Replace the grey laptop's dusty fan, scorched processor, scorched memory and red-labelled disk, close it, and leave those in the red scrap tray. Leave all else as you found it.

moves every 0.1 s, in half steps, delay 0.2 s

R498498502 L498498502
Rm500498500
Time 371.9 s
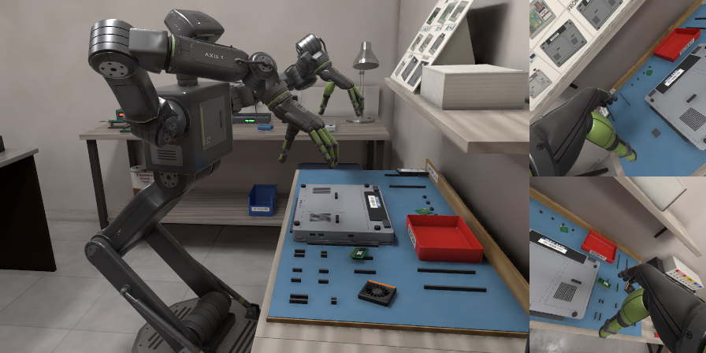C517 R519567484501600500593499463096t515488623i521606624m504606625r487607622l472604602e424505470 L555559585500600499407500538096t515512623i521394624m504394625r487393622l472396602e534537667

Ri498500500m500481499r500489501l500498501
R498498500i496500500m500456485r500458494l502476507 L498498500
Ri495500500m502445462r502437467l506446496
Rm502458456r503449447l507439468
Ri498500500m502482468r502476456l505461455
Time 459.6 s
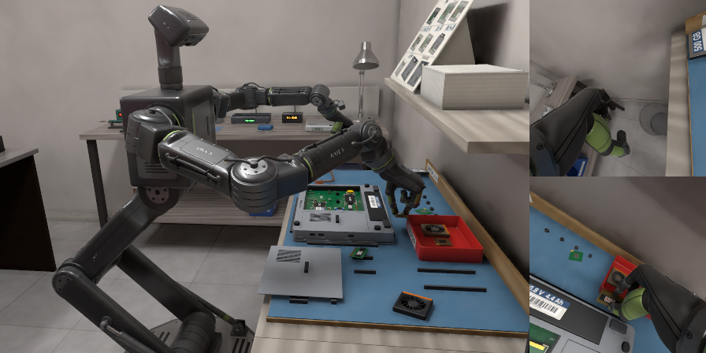C517 R580605491502599515598500482005t515530625i516556626m506544566r490542559l479540554e489570451 L573602658501600499413500451027t516483607i517424608m506457574r490460566l479461559e481557678

R538498413t500512496i502488495
R527498434498502500500t501514496i502486495m500501498r500501498
R517498455
R508498475l500500499
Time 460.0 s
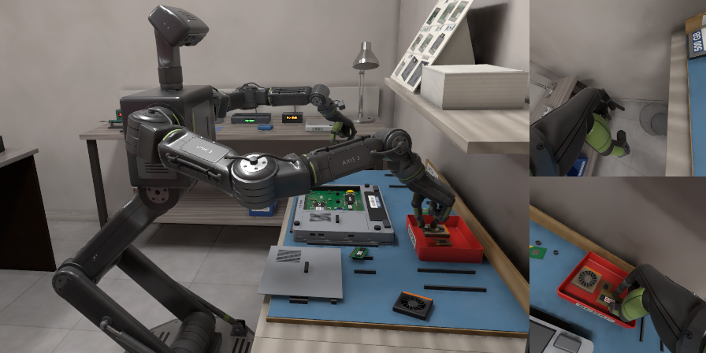C517 R589605470501599515598502481006t515530625i516556626m506545564r490543557l478541552e490568452 L573602658501600499413500451027t516483607i517424608m506457574r490460566l479461559e481557678

Rt501510497i502490496m500500499
Rt500507498i501493497m500499500l500500501
Rm500499502r500499501
R498500498i501493498r500499502l501499502
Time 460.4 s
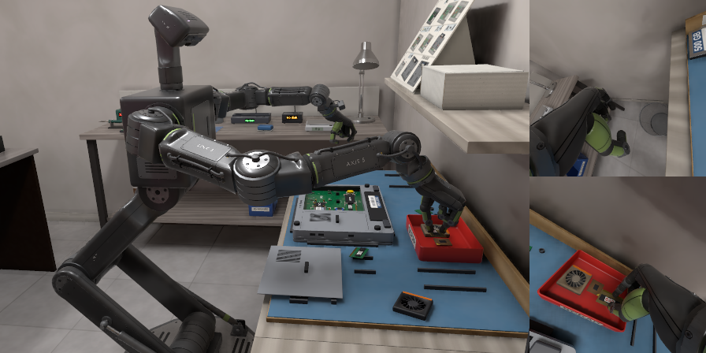C517 R590605467502599514598501481006t516529625i516556626m507545563r490543556l478541551e491567452 L573602658501600499413500451027t516483607i517424608m506457574r490460566l479461559e481557678

R502512500500498498500m500499502r500499502
R506526502
R504536502500498500500
R502538500500498500500
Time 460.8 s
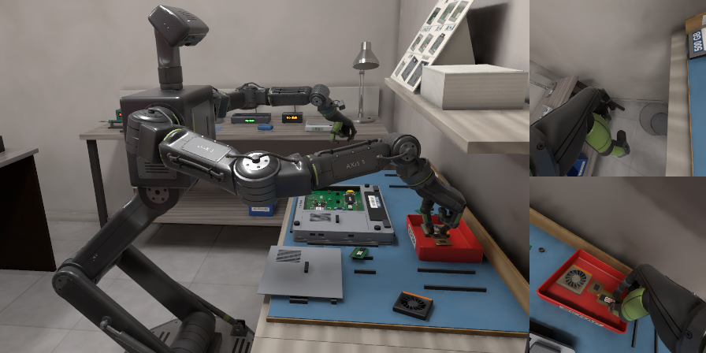C517 R591607467502599514598500481006t515530625i516556626m507544566r490542558l479540553e491568453 L573602658501600499413500451027t516483607i517424608m506457574r490460566l479461559e481557678

R500532498
R498522498
R496512498
Rt500508498i501492497m500500501r500500501l500500501
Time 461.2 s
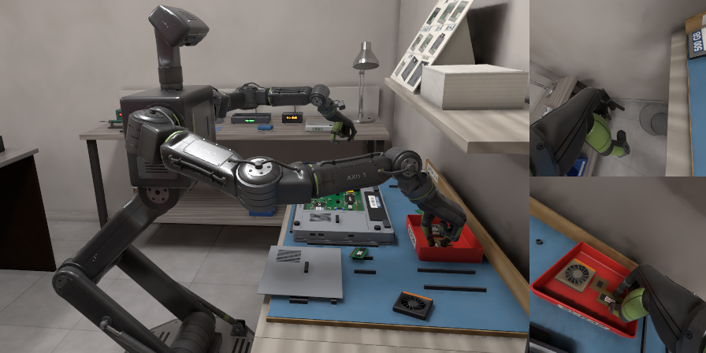C517 R592615468502599514598500482006t515530625i516556626m507544566r490542559l479540553e491572455 L573602658501600499413500451027t516483607i517424608m506457574r490460566l479461559e481557678

Rt500509498i501491497
Rt501511498i502490497m500501499r500500499l500501499
Rt501512497i502488496m500501498r500501498
Rt501514496i502487495m500501497r500501497l500501498
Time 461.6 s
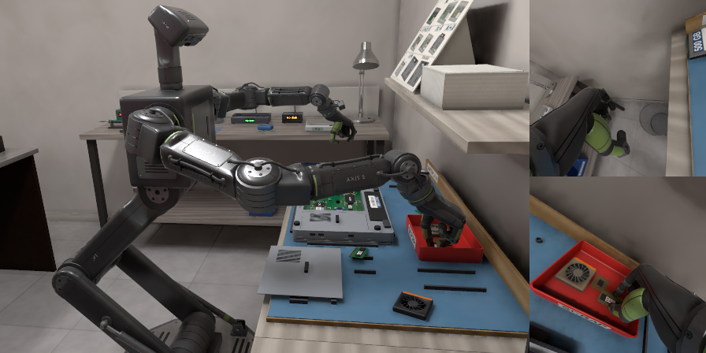C517 R592615468502599514598500482006t515529625i516556626m507544566r490542559l478541554e491572455 L573602658501600499413500451027t516483607i517424608m506457574r490460566l479461559e481557678

R498500498t501514496
Rt501512497i502490496m500499500r500499500
Rt500505498i500500498m500500502r500499502l500500502
Rt500499499i499510499m500500506r500498507l500499504
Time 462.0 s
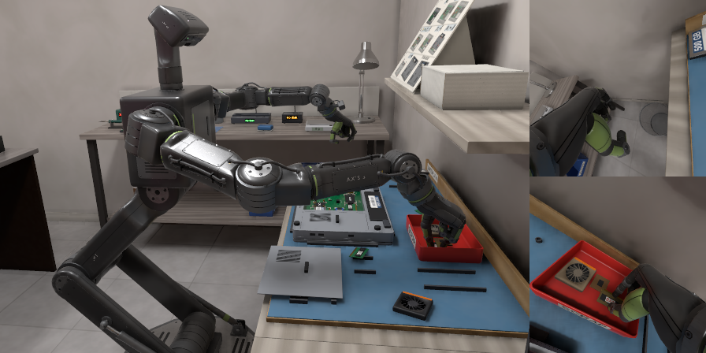C517 R592615468502599514598500482006t515529625i516555626m507545564r490543557l478542552e491572455 L573602658501600499413500451027t516483607i517424608m506457574r490460566l479461559e481557678

Rt500497500i499511500m500499505r500499505l501498507
Rt500496500i499511500m500499507
Rr500500502l501499503
Ri500502500m500499503r500500502l500500501
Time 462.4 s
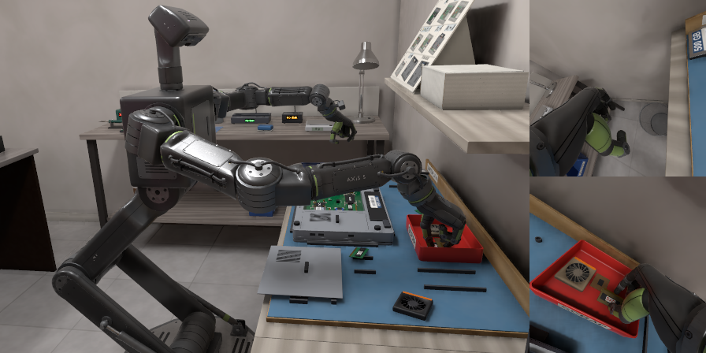C517 R592616467502599514598501482012t515528624i515565625m507544569r490541562l478540557e491572455 L573602658501600499413500451027t516483607i517424608m506457574r490460566l479461559e481557678

Ri500499500m499500502r500500502l500500501
Rr500500502
hold
hold
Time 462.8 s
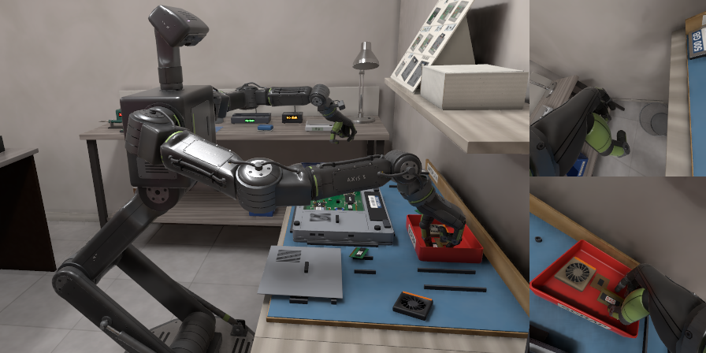C517 R592616467502599514598501482015t515526624i515568625m506543574r490541565l478539559e491572455 L573602658501600499413500451027t516483607i517424608m506457574r490460566l479461559e481557678

R498476500t500499500i500501500e504484498
R498454500t500493500i500507500e502472494
R496448498t500483500i499518500
R496454498t500484500
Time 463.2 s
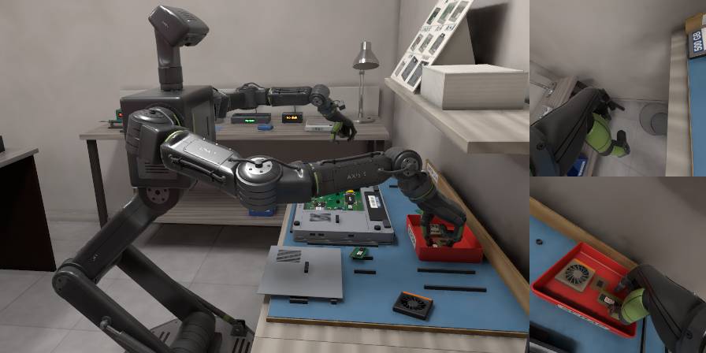C517 R592611468502599514598500482017t515524624i516569625m506543574r490541566l478539560e491569454 L573603658500600499413500451027t516483607i517424608m506457574r490460566l479461559e481557678

R498470498i500510500
hold
hold
hold
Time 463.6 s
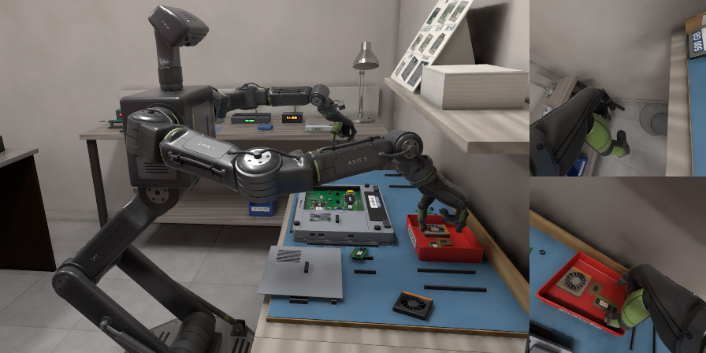C517 R591605468502599514598500482040t515509624i515585625m506543574r490541566l478539560e491566453 L573602658501600499413500451027t516483607i517424608m506457574r490460566l479461559e481557678

B500500501
B500497510
B499493527
B498489544
B498487555
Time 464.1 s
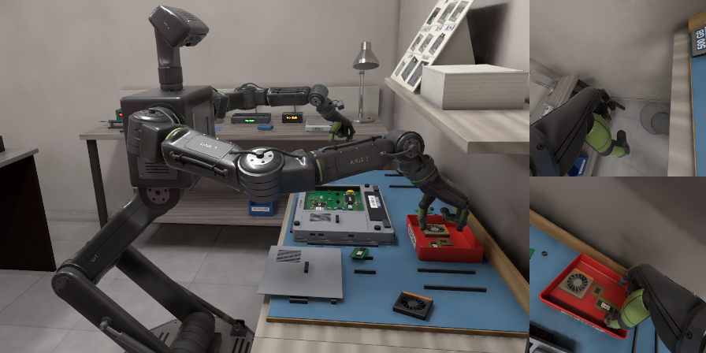C517 R593605470502599514599501484041t515508624i515585625m506543574r490541566l478539560e492566454 L571603660500600499414500449027t516483607i517424608m506457574r490460566l479461559e479557678

B498485560
B498486557
B498488548
B499492533
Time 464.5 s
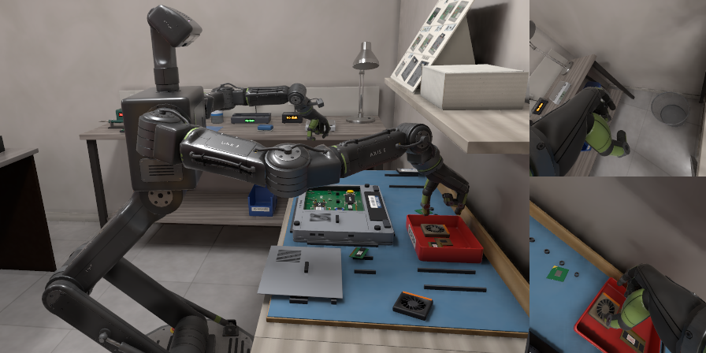C517 R604605496499599514600501503041t515508624i515585625m506543574r490541566l478539560e509566462 L546602679501600499425500434027t516483607i517424608m506457574r490460566l479461559e451557679

B500496515
hold
hold
hold
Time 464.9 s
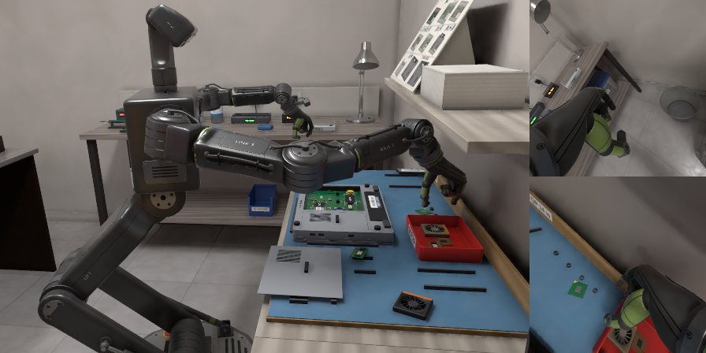C517 R607605505498599514600501509041t515508624i515585625m506543574r490541566l478539560e514566465 L538602683501600499430500429027t516483607i517424608m506457574r490460566l479461559e443557678

hold
hold
R498498498
hold
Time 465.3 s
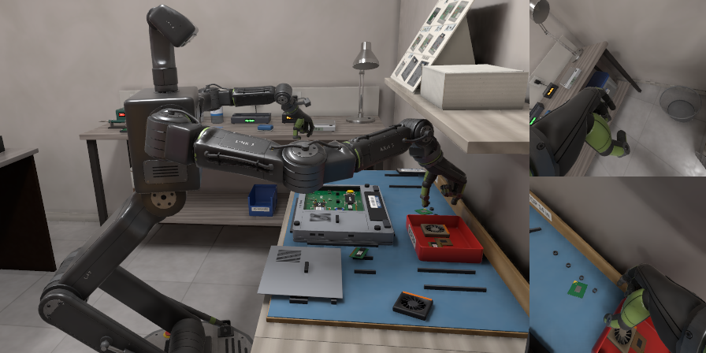C517 R607605505498599514600500509041t515508624i515585625m506543574r490541566l478539560e514566465 L538602683501600499429500429027t516483607i517424608m506457574r490460566l479461559e443557679

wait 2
R486498479500494498500
R472498454498488498500
R460498427498482498500
R451496411498476498500
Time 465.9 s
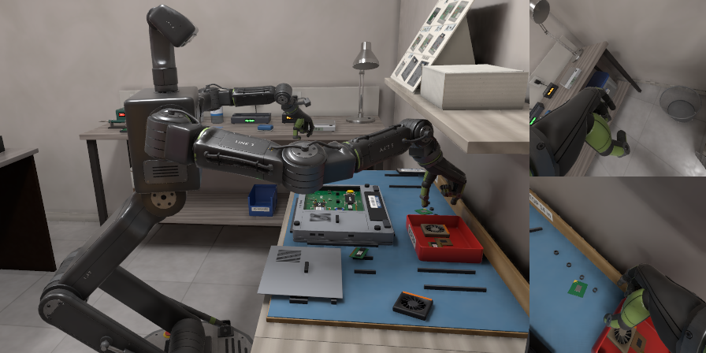C517 R606605504498599514599500511041t515508624i515585625m506543574r490541566l478539560e513567463 L538603684501600499429500429027t516483607i517424608m506457574r490460566l479461559e443557679

R445496404498474496500
R445496404498472496500
R445498404496472498500
R445498404496474498500
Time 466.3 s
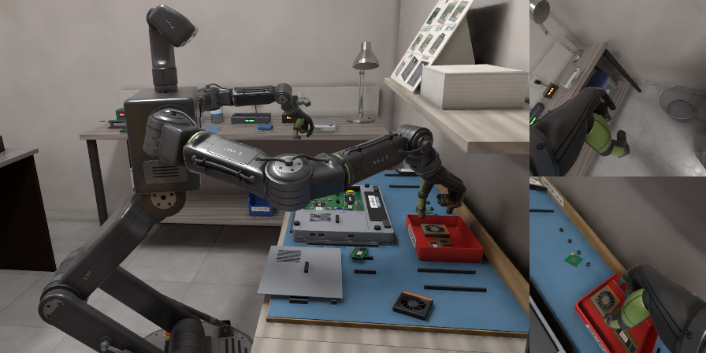C517 R596605486499599511596498527041t515508624i515585625m506543574r490541566l478539560e504569446 L538602683501600499429500429027t516483607i517424608m506457574r490460566l479461559e443557678

R447496404498474498500e446490446
R447496404498472498500
R445498404496472498500
R445498404496474498500
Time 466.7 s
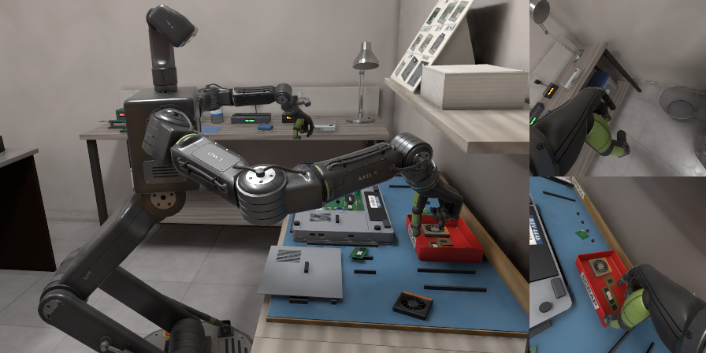C517 R584604465499600508589497546041t515508624i515585625m506543574r490541566l478539560e491569432 L538602683501600499429500429027t516483607i517424608m506457574r490460566l479461559e443557678

R447496404496474498500
R447496404496472500500
R445498404496472500500
R447498408496474498500
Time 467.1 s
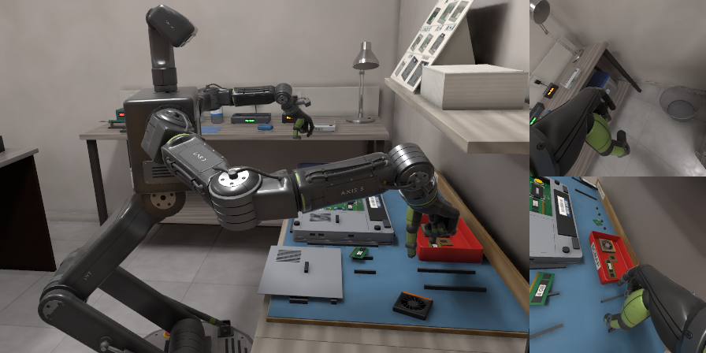C517 R572604444500600504578497563041t515508624i515585625m506543574r490541566l478539560e481567424 L538602683501600499429500429027t516483607i517424608m506457574r490460566l479461559e443557678

R452502415496476498500
R459510429496480500500
R475524456496488500500
R489534481498494500500
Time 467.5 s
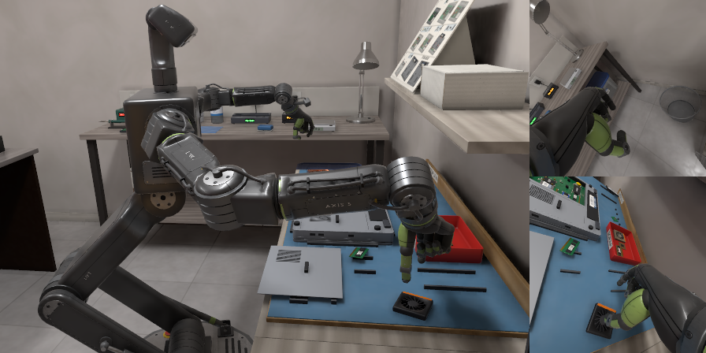C517 R560604423500600502564499577041t515508624i515585625m506543574r490541566l478539560e477565422 L538602683501600499429500429027t516483607i517424608m506457574r490460566l479461559e444557678

R496524494
hold
R498498500
hold
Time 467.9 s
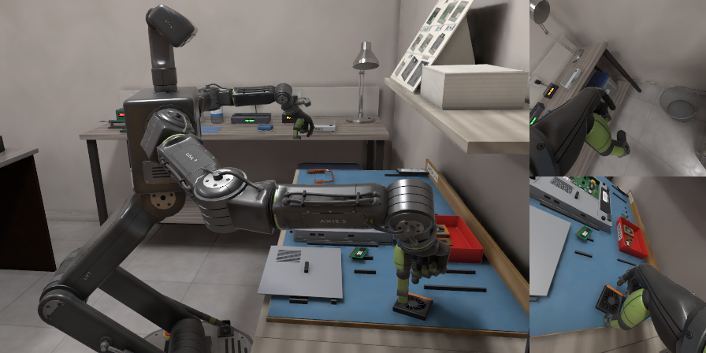C517 R557610417500600501559500581041t515508624i515585625m506543574r490541566l478539560e477566422 L538602683501600499429500429027t516483607i517424608m506457574r490460566l479461559e444557678

hold
hold
R498498502
hold
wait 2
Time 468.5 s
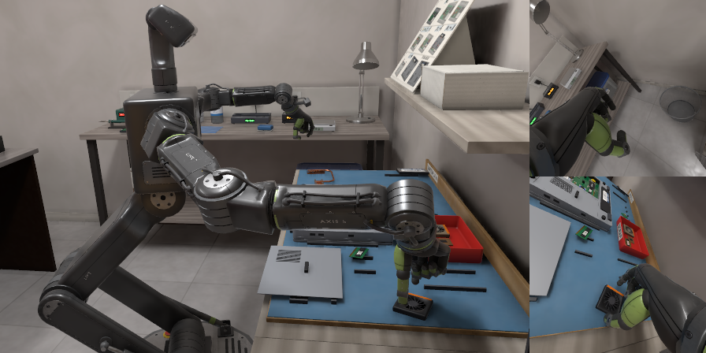C517 R557610417500600500559500581041t515508624i515585625m506543574r490541566l478539560e477566422 L538602683501600499429500429027t516483607i517424608m506457574r490460566l479461559e444557678

R500512500500498500500
R504526500
R506530500498496500500
R504526498
R502516500500498500500
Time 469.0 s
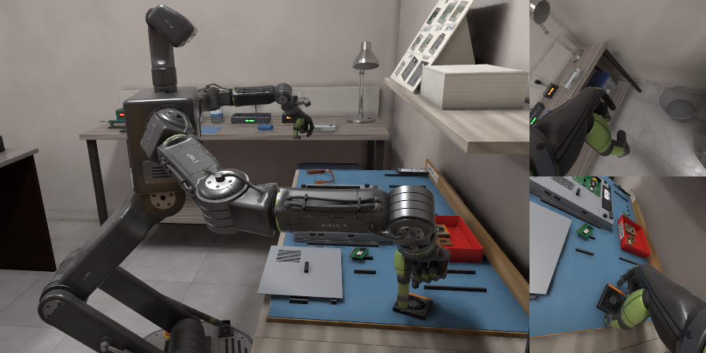C517 R557613417500600500558500581041t515508624i515585625m506543574r490541566l478539560e478568423 L538602683501600499429500429027t516483607i517424608m506457574r490460566l479461559e444557678

hold
hold
hold
Rt500506500i499494500
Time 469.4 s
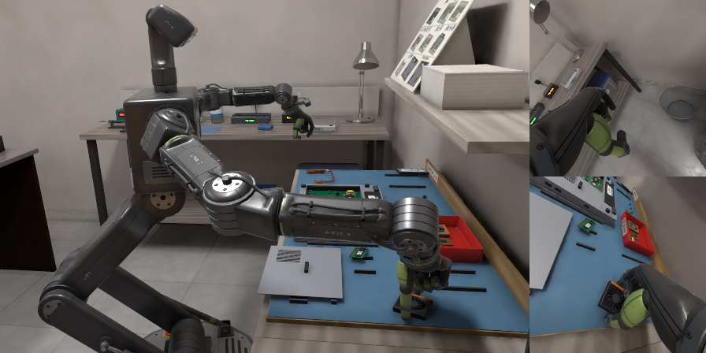C517 R558617417500600500557500582041t515508624i515585625m506543574r490541566l478539560e480569424 L538602683501600499429500429027t516483607i517424608m506457574r490460566l479461559e444557678

hold
Ri500495500
Rt500499500i500499500
Rt501507500i501492500m500500499l500500499
Rt501515499i501484499m501500497r500500497l500500497
Rt501522497i502477497l501500497
Rm500500497r500500497
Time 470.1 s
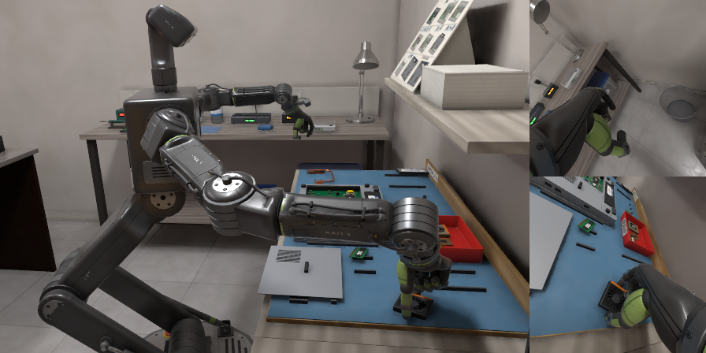C517 R558617417500600500557500582037t515512624i515583625m506543574r490541566l478539559e480569424 L538602683501600499429500429027t516483607i517424608m506457574r490460566l479461559e444557678

Rt501522496i502477496m500500497r500500497l501501498
Rm500500497l501500498
Rm500500497r500500497l500500498
Rm500500497r500500497l500500498
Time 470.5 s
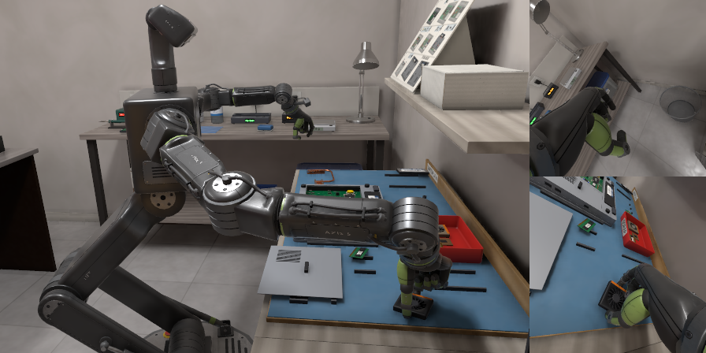C517 R558617417500600500557500582033t515514624i514582625m506544569r490541561l479540555e480569424 L538602683501600499429500429027t516483607i517424608m506457574r490460566l479461559e444557678

hold
R498494498m500500497r500501497l500501498
R498482498
R498464498
R498448500i503477496m500501498r499501499l500501499e498474494
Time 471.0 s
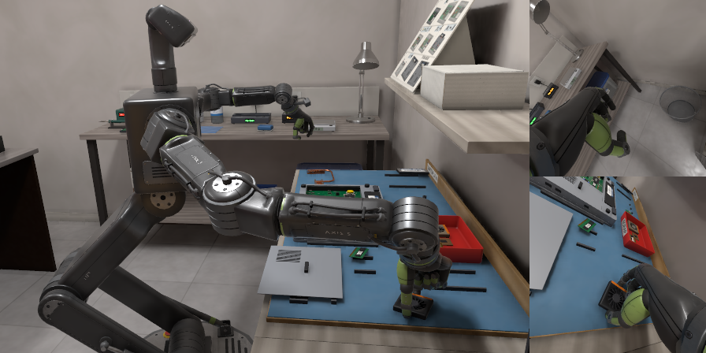C517 R558616417499600500557501582033t515514624i514581625m506544565r490541558l479540553e480568424 L538602683501600499429500429027t516483607i517424608m506457574r490460566l479461559e444557678

R498446500e500476496
R498458500
R498476500
R498488500
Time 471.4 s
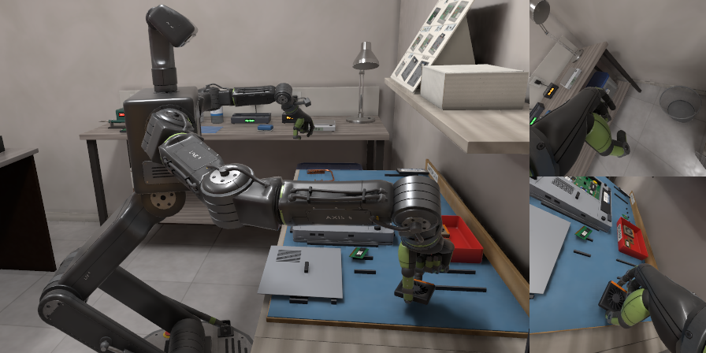C517 R558607417500600500557500582034t515514624i515581625m506544563r490542557l478541552e480565423 L538602683501600499429500429027t516483607i517424608m506457574r490460566l479461559e444557678

hold
hold
hold
B500502494
B499506484
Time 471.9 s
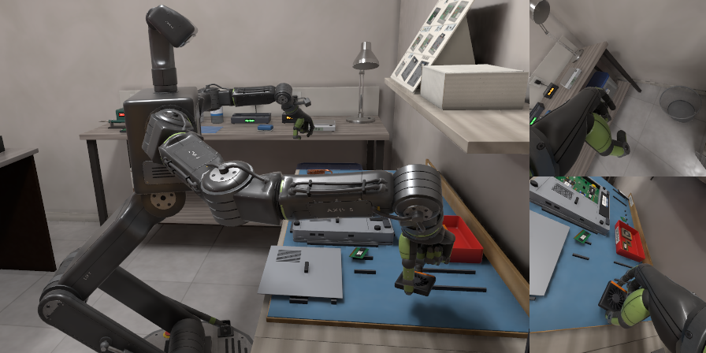C517 R558605417499600500557500582034t515514624i515581625m506545563r490542556l478542551e480564423 L538602683501600499429500429027t516483607i517424608m506457574r490460566l479461559e444558678

B499510472
B499514462
B499518452
B499521443
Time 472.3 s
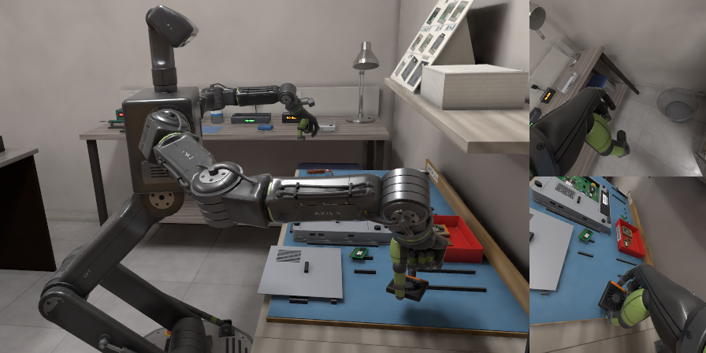C517 R552605413499600500560500580034t515514624i515581625m506545563r490542556l478542551e474564423 L544602680501600499426500432027t516483607i517424608m506457574r490460566l479461559e449558680

B499523436
B499525430
B499526426
B499527424
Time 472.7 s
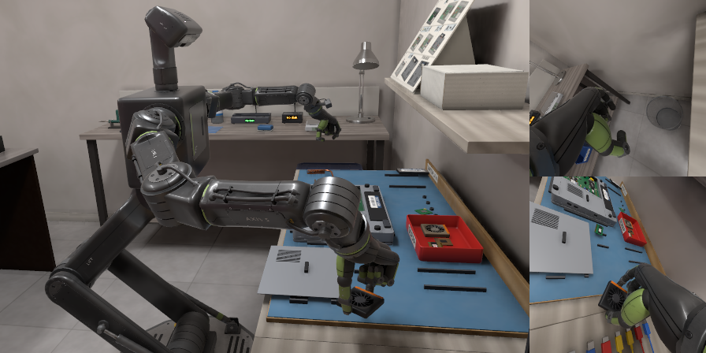C517 R526605402499600500573500568034t515514624i515581625m506545563r490542556l478542551e452564425 L564602667501600499416500446027t516483607i517424608m506457574r490460566l479461559e471558683

B499528423
B499528424
B499527426
B499525430
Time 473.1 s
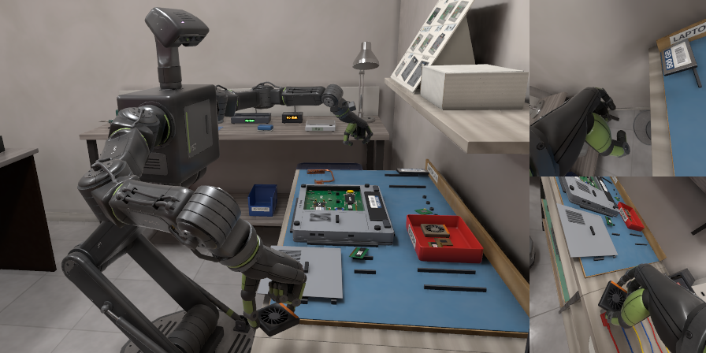C517 R490605395499600500587500550034t515514624i515581625m506545563r490542556l478542551e422564434 L587602643500600499406500467027t516483607i517424608m506457574r490460566l479461559e500558680

B499522437
B499520445
B499517453
B499514462
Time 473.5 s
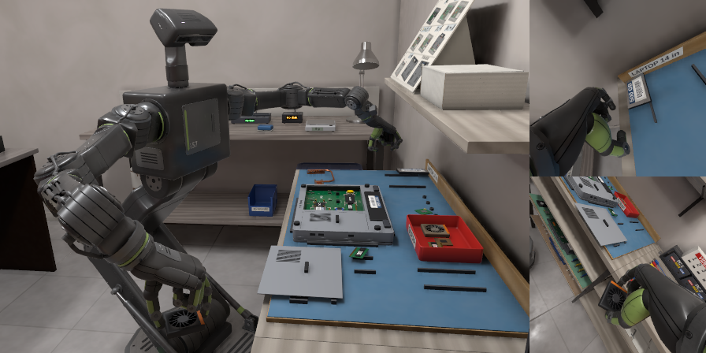C517 R452604396500600500596500528034t515514624i515581625m506545563r490542556l478542551e394564452 L605602615500600499401500490027t516483607i517424608m506457574r490460566l479461559e531558670

B499510472
B500505484
hold
hold
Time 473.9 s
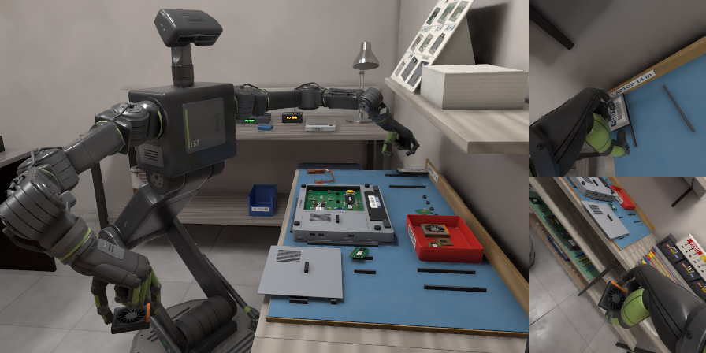C517 R436604399500600500598500518034t515514624i515581625m506545563r490542556l478542551e386564459 L611602602500600499400500500027t516483607i517424608m506457574r490460566l479461559e541558665

hold
hold
hold
hold
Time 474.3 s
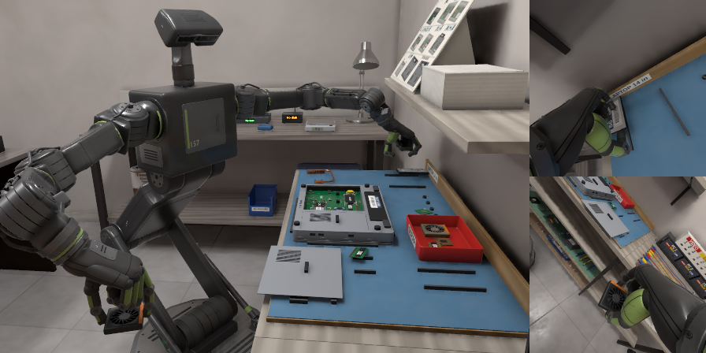C517 R435605399500600500598500517034t515514624i515581625m506545563r490542556l478542551e385564459 L611602600500600499400500501027t516483607i517424608m506457574r490460566l479461559e542558664

hold
hold
R511498519500496500500
R525498542500490500500
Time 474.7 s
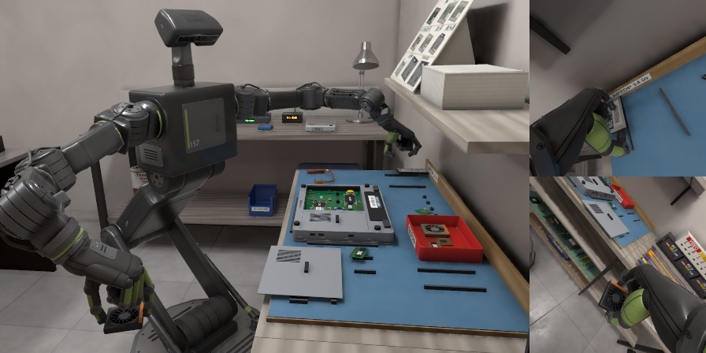C517 R435605399499600500598500517034t515514624i515581625m506545563r490542556l478542551e385564459 L611602600500600499400500501027t516483607i517424608m506457574r490460566l479461559e542558664

R539496567500486500500
R550496582500482498500
R555498590500480498500
R557498592500478500500
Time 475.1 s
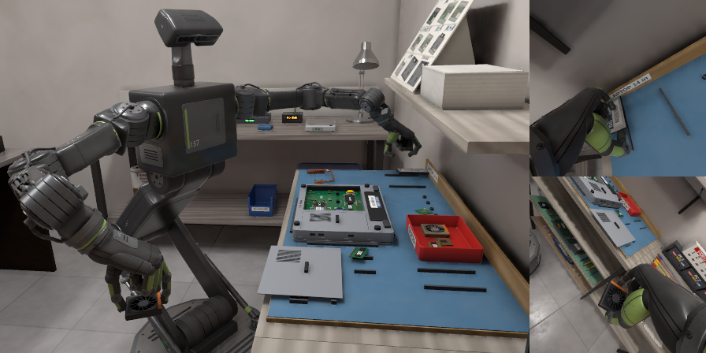C517 R442604410499600500597501525034t515514624i515581625m506545563r490542556l478542551e380565461 L611602600500600499400500501027t516483607i517424608m506457574r490460566l479461559e542558664

R557496592500478500500
R559496592500480498500e504498498
R559496592500480498500e510504497
R557496590500480500500e520510495
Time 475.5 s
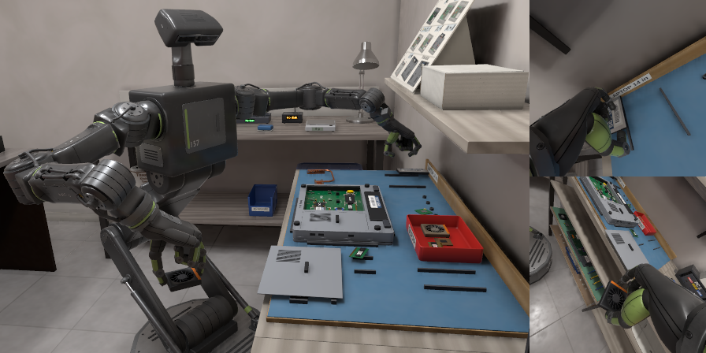C517 R455604429499600499591501541034t515514624i515581625m506545563r490542556l478542551e377566462 L611602600500600499400500501027t516483607i517424608m506457574r490460566l479461559e542558664

R557498590502480500500
R557498590502478498500
R557498590500478498500
R557496590500480500500
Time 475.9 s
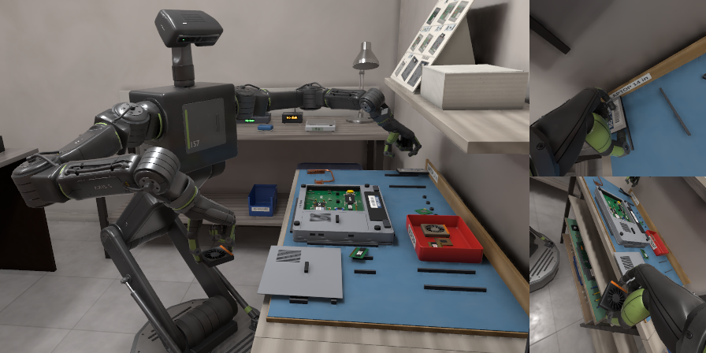C517 R469604449500600499584501554034t515514624i515581625m506545563r490542556l478542551e381568461 L611602600500600499400500501027t516483607i517424608m506457574r490460566l479461559e542558664

R557496590500480500500t502522496r500501499l500500499
R557498590500480498500
R557498588498480498500e568514497
R557496588498480500500e574508498
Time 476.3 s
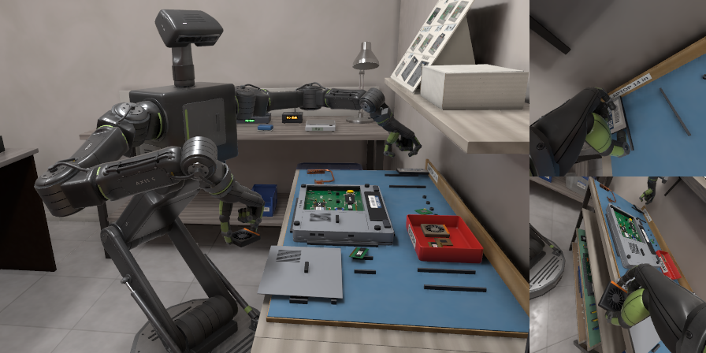C517 R482604469500600499574501567034t515514624i515581625m506545563r490542556l478542551e393572459 L611602600500600499400500501027t516483607i517424608m506457574r490460566l479461559e542558664

R555496590500480500500e580506502
R555496590500478498500
R557496588500478498500
R557498588500480500500
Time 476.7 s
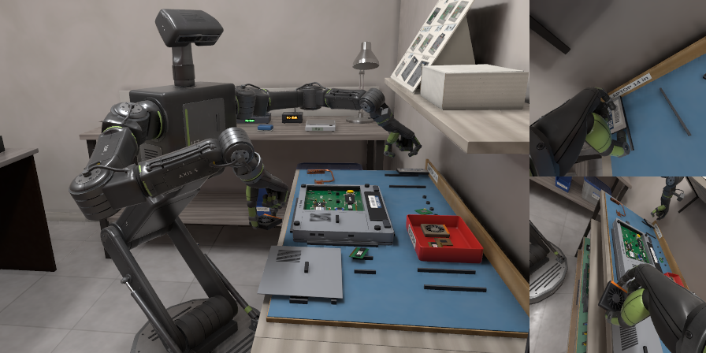C517 R495604489500600498562501578034t515514624i515581625m506545563r490543556l478542551e409574459 L611603600500600499400500501027t516483607i517424608m506457574r490460566l479461559e542558664

R557498590500480500500
R557496590500480498500
R555496588500480498500
R555496588500480498500
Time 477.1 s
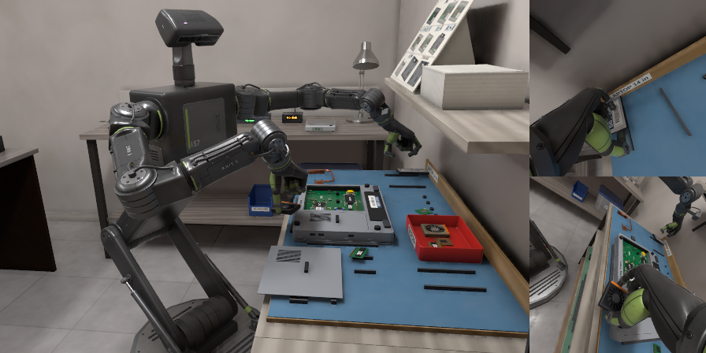C517 R509604509500600498549502587034t515514624i515581625m506545563r490543556l478542551e430576463 L611602601500600499400500501027t516483607i517424608m506457574r490460566l479461559e542558665

R557498588500480498500
R557498588498480498500e587486558
R557496588498478500500e583478564
R555496586500480500500
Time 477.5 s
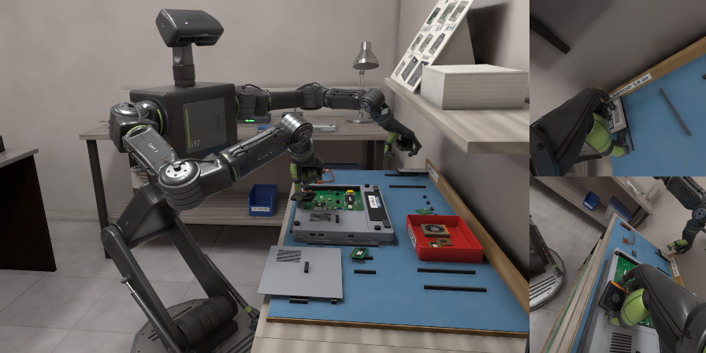C517 R524604531501600497533502594034t515514624i515581625m506545563r490543556l478542551e454575477 L611602601500600499400500501027t516483607i517424608m506457574r490460566l479461559e542558665

R548502579500482498500
R539510565500484498500e551484560
R525520542500490498500e529484536
R509530519e511492513
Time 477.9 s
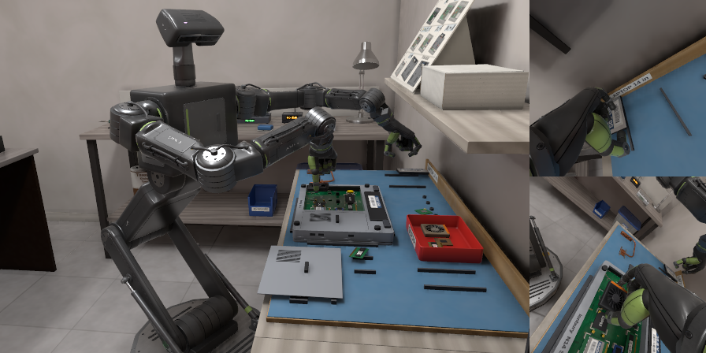C517 R534605547501600497520503598034t515514624i515581625m506545563r490543556l478542551e467573488 L611602601500600499400500501027t516483607i517424608m506457574r490460566l479461559e542557665

R500522504e504498504
hold
hold
hold
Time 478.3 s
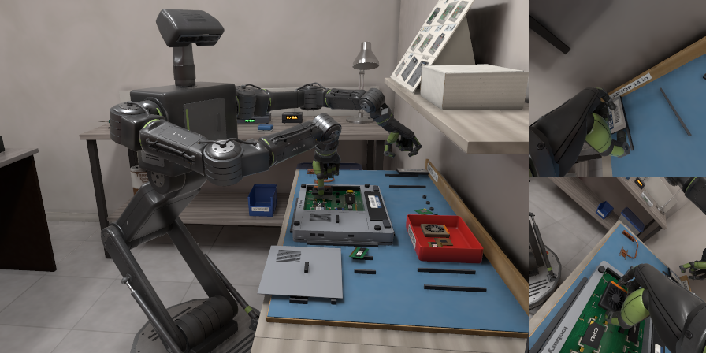C517 R537609551502600496517503598034t515514624i515581625m506545563r490543556l478542551e470570493 L611602600500600499400500501027t516483607i517424608m506457574r490460566l479461559e542558664

hold
hold
R496498498
R494498498
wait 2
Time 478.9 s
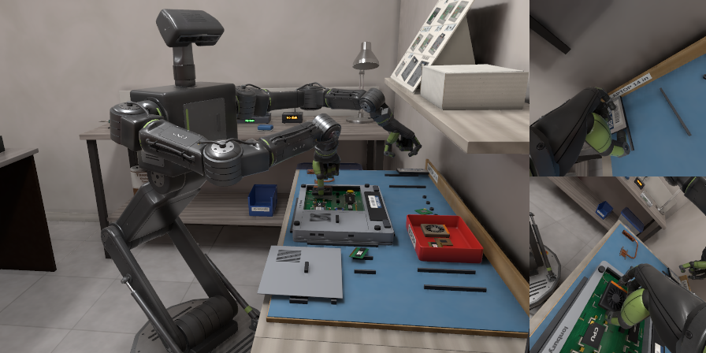C517 R537610551502600497518503598034t515514624i515581625m506545563r490543556l478542551e470570493 L611602601500600499400500501027t516483607i517424608m506457574r490460566l479461559e542558664

hold
R500506498500496502500
R500514498498494504500e509492511
R500514500e507490508
R500508500500498500500e504490504
